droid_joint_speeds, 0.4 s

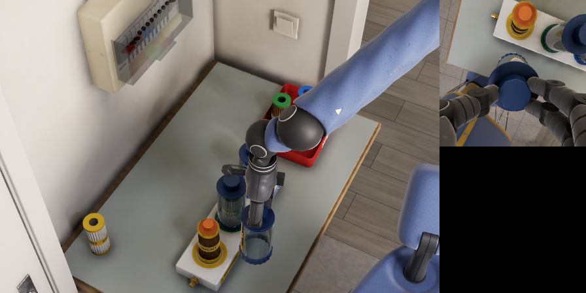R joints 152 13 -103 127 -49 47 -100, 408 108 1167, 1 0 -100, 70 -71 1, 32, tips 0 -28 176, 15 28 178, -15 26 178. Torso joints 561. Camera -287 648 2472, 54 -34 -77, -55 -84 -1

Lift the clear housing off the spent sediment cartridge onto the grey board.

[-0.26, -0.14, -0.08, 0.21, 0.06, -0.46, 0.48, 0.89, 0.000, 0.000, 0.000, 0.000, 0.000, 0.000, 0.000, 0.000, 0.000, -0.004]
